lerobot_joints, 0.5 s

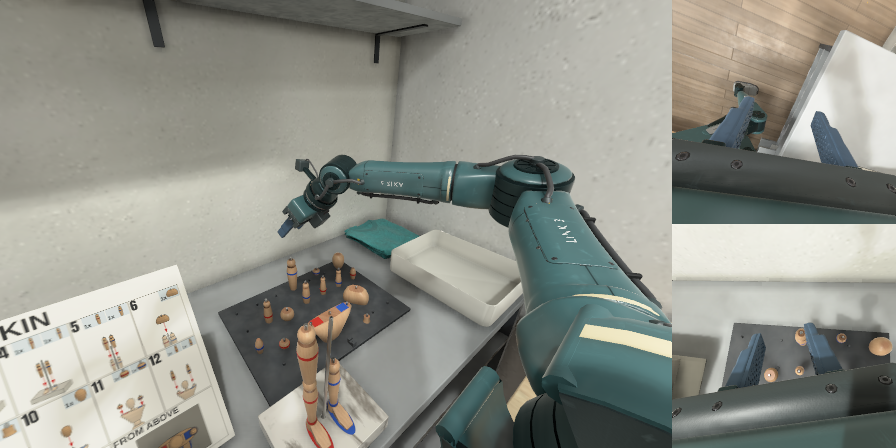R joints 112 62 -114 87 -87 45 12, 623 -358 223, 65 17 -74, 25 -97 0, 45. L joints 126 5 99 126 -114 -61 -25, 182 511 170, 1 0 -100, 99 10 1, 66. Torso joints 363. Base. Head -40 26. Camera 100 -59 523, 69 -58 -44, -64 -77 0
{"right_j1.pos": 112.1, "right_j2.pos": 61.6, "right_j3.pos": -113.9, "right_j4.pos": 87.2, "right_j5.pos": -87.4, "right_j6.pos": 44.7, "right_j7.pos": 12.0, "right_grip.pos": 41, "left_j1.pos": 125.9, "left_j2.pos": 4.5, "left_j3.pos": 99.2, "left_j4.pos": 126.0, "left_j5.pos": -114.3, "left_j6.pos": -61.2, "left_j7.pos": -25.4, "left_grip.pos": 60, "t1.pos": 363.4, "forward.pos": 0.0, "left.pos": 0.0, "turn_left.pos": 0.0, "pan.pos": -40.0, "tilt.pos": 26.1}

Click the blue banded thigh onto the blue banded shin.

{"right_j1.pos": 91.6, "right_j2.pos": 57.4, "right_j3.pos": -103.3, "right_j4.pos": 68.5, "right_j5.pos": -62.3, "right_j6.pos": 38.3, "right_j7.pos": -31.8, "right_grip.pos": 41, "left_j1.pos": 125.9, "left_j2.pos": 4.5, "left_j3.pos": 99.2, "left_j4.pos": 126.0, "left_j5.pos": -114.3, "left_j6.pos": -61.1, "left_j7.pos": -25.4, "left_grip.pos": 60, "t1.pos": 363.5, "forward.pos": 0.0, "left.pos": 0.0, "turn_left.pos": 0.0, "pan.pos": -40.0, "tilt.pos": 26.1}
